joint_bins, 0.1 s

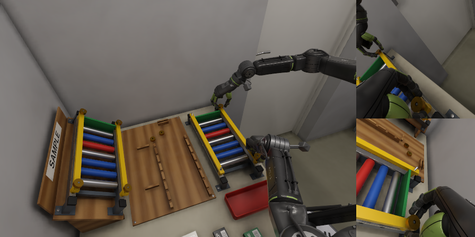R joints 60 58 -64 85 71 -51 7, 574 -337 95, -1 0 -100, 95 31 -1, 28, tips 15 25 124, 24 68 126, 7 68 125, -10 40 63, -22 40 57. L joints 79 24 -97 109 66 -47 17, 383 -61 94, 0 1 -100, -27 96 1, 25, tips 17 -26 124, 23 -66 125, 4 -66 125, -10 -43 56, -22 -42 51. Torso joints 464. Base. Camera 504 471 782, 26 -67 -70, -95 -31 -6

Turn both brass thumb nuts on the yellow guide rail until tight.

130 121 133 110 156 116 76 75 128 128 128 128 128 128 128 128 128 128 128 128 128 127 129 122 126 132 135 106 111 164 63 128 128 128 128 128 128 128 128 128 128 128 128 128 128 128 128 128 128 128
